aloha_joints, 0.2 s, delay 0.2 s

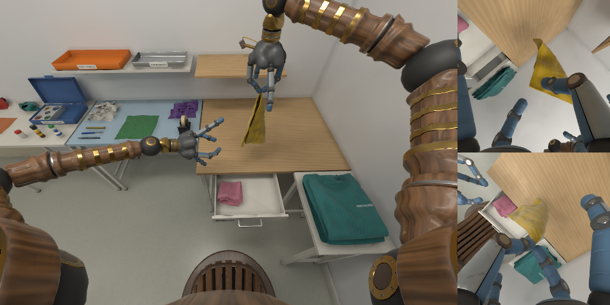R joints 33 100 -81 88 100 -99 140, 736 -135 1269, 0 -1 -100, 11 -99 0, 0, tips 0 -10 174, 115 0 177, 1 8 173, -116 0 177. L joints 65 77 -116 116 -45 12 17, 637 65 1041, 33 -87 -36, 93 36 0, 44, tips 0 32 179, 146 0 158, 0 -32 179, -146 0 157. Torso joints 421. Base. Head 0 52. Camera 113 1 1659, 61 0 -79, 0 -100 0
[1.138, 1.348, -2.029, 2.022, -0.787, 0.206, 0.302, 0.22, 0.000, 0.032, 0.179, 0.146, 0.000, 0.158, 0.000, -0.032, 0.179, -0.146, 0.000, 0.157, 0.584, 1.744, -1.415, 1.535, 1.738, -1.734, 2.435, 0.00, 0.000, -0.010, 0.174, 0.115, 0.000, 0.177, 0.001, 0.008, 0.173, -0.116, 0.000, 0.177, 0.421, 0.000, 0.000, 0.000, -0.001, 0.909]

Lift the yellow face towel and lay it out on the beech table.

[1.018, 1.517, -2.188, 2.179, -0.732, -0.200, 0.388, 0.22, 0.000, 0.032, 0.179, 0.147, 0.000, 0.157, 0.000, -0.032, 0.179, -0.145, 0.000, 0.158, 0.584, 1.744, -1.415, 1.535, 1.737, -1.734, 2.436, 0.00, 0.000, 0.008, 0.162, 0.116, 0.000, 0.177, 0.000, -0.017, 0.152, -0.115, 0.000, 0.177, 0.421, 0.000, 0.000, 0.000, 0.000, 0.909]
